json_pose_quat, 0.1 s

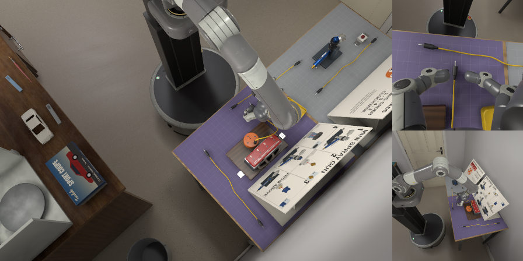R 521 38 38, -58 3 -82, -11 99 12, 26, tips 0 -26 158, 30 124 157, 0 24 160, -30 122 159. Base. Camera 903 -377 1388, -30 10 -95, 56 82 -9
{"arm": {"position": [0.521, 0.038, 0.038], "rotation": [0.301, 0.070, -0.950, -0.039], "gripper": 0.026, "thumb": [0.000, -0.026, 0.158], "index": [0.030, 0.124, 0.157], "middle": [0.000, 0.024, 0.160], "ring": [-0.030, 0.122, 0.159]}, "base": [0.000, 0.000, 0.000]}

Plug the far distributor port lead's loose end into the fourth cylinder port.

{"arm": {"position": [0.521, 0.039, 0.027], "rotation": [0.299, 0.065, -0.951, -0.042], "thumb": [0.000, -0.027, 0.158], "ring": [-0.030, 0.126, 0.156]}}
